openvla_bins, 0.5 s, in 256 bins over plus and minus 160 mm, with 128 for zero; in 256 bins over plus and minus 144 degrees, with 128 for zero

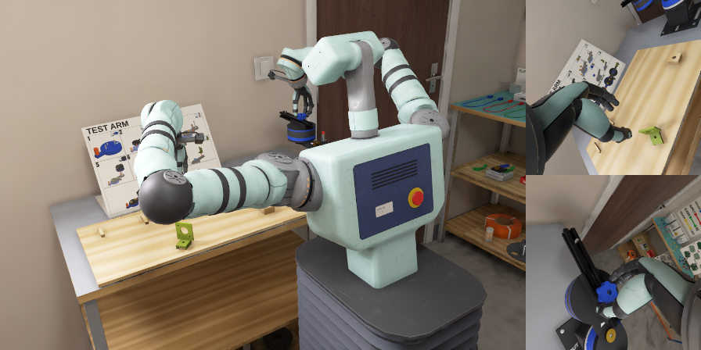R 132 -212 1578, -7 96 27, 66 -16 73, 42, tips 13 12 104, 18 67 105, 4 67 105. L -208 -4 1163, 5 91 41, 9 41 -91, 42, tips 13 -12 105, 20 -66 105, 5 -67 105. Base. Camera 692, -5 -91 -41

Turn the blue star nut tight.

127 131 129 126 82 108 134 128 128 128 128 128 128 128 128 128 128 128 128 128 128 128 135 128 128 128 128 128 128 128 128 128 128 128 128
